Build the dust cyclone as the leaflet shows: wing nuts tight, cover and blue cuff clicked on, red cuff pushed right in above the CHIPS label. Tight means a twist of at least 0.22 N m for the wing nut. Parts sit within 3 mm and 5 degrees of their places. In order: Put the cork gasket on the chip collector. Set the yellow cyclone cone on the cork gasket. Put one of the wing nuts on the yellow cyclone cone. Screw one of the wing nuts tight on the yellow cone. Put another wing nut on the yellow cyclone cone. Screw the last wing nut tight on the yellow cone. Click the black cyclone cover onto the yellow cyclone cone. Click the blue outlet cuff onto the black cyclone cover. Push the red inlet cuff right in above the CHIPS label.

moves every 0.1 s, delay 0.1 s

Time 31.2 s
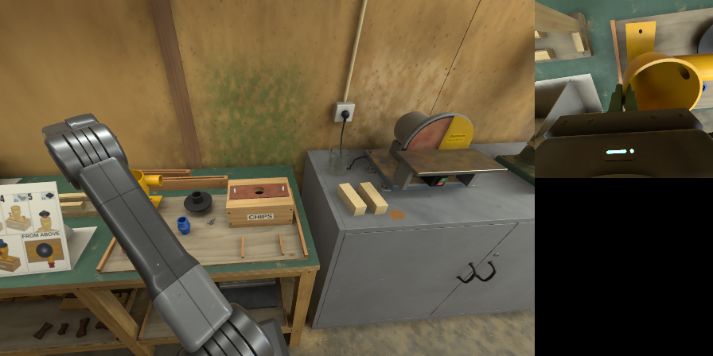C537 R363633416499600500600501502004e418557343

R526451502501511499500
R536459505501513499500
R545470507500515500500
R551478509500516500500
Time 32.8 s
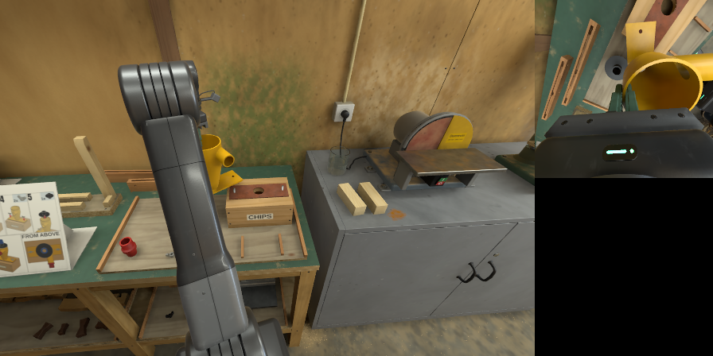C537 R442603432500600500562500421004e459531341

R555493510500518499500
R555494511500518499500
R554494511500518500500
R553495510499518500500
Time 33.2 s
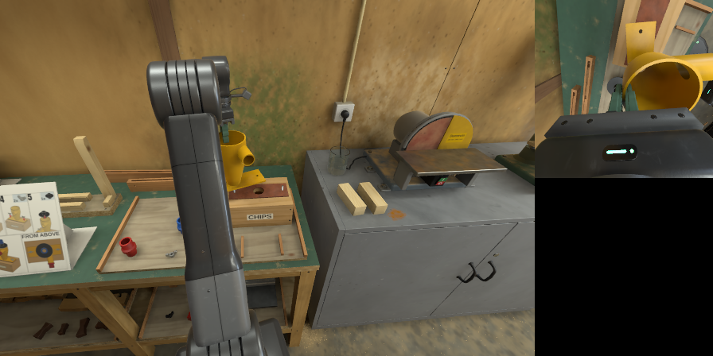C537 R468601437500600501536501407004e470531344

R552495509499517499500
R547497509500515499500
R534502505500513500500
R521508501500510500500
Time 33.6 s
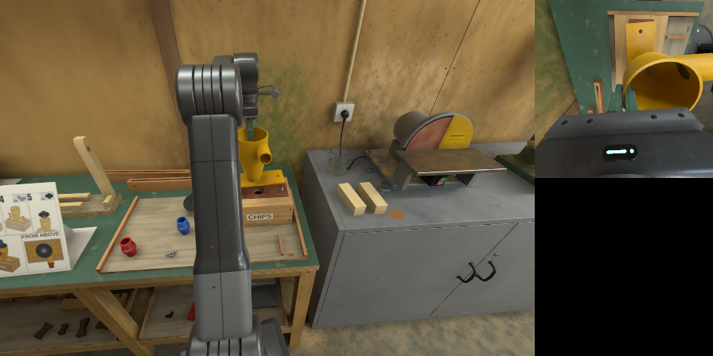C537 R487600441499600500513501401004e478534349

R510510499500506499500
R503508498499503499500
R500505498
R500505499
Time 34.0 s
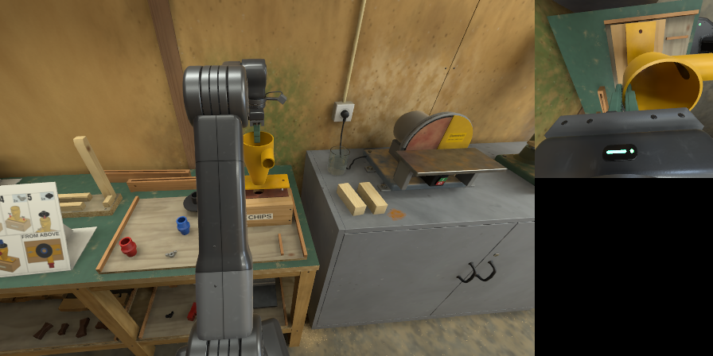C537 R490605441500600500507500400004e479534349

hold
R499501498
hold
hold
